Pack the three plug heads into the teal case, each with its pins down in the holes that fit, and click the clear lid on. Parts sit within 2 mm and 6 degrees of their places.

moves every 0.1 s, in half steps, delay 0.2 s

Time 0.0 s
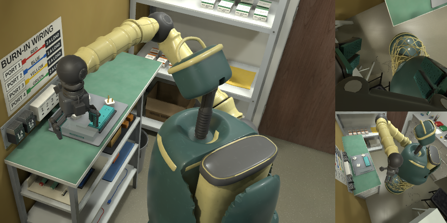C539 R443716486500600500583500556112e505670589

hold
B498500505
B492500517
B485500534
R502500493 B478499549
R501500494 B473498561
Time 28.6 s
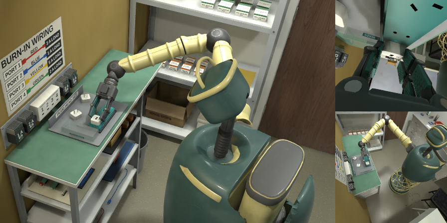C539 R446782582473557423594500467046e573707639

R499494498504498499500
R497472497513490495500e482468487
R495450498523482492500
R490446497529478491500
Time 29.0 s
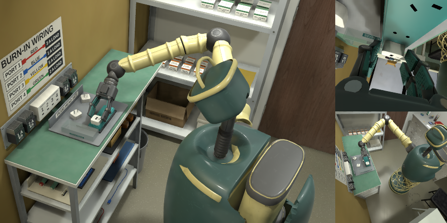C539 R446781582475559423595500468053e573706639

R489456498531476493500
R485470501532476495500
R482480504533476496500
R482488504533476496500e448452464
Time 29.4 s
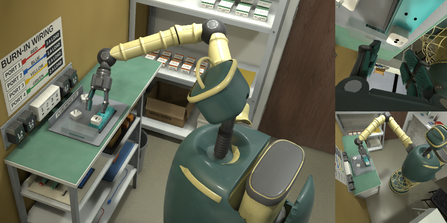C539 R444771582489575435599500484053e565692632

R481492505533476496500
R477496506532478499500
R475496507532478501500
R475498507533476503500
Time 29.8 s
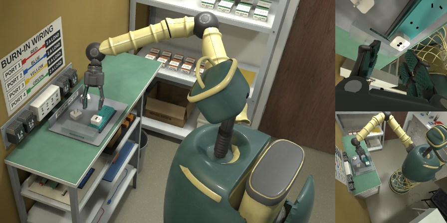C539 R439769584502590456600500503053e552679622

R476498509532476505500
R474498510532478505500e467470463
R474498510532478505500
R474498510531476508500
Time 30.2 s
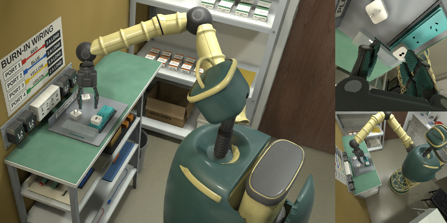C539 R434768586505597478598500521053e543672614

R476496509529476510500
R477498508530478512500
R478500510530478512500
R477500508530476512500e490474472
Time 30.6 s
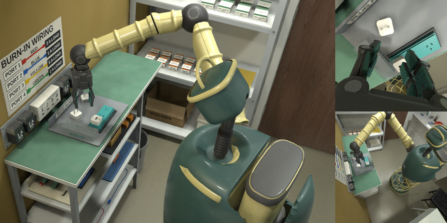C539 R429768588500600500593500537053e539665606

R479500508529476515500
R484504508527478516500
R486506507525478516500
R487510505526476518500
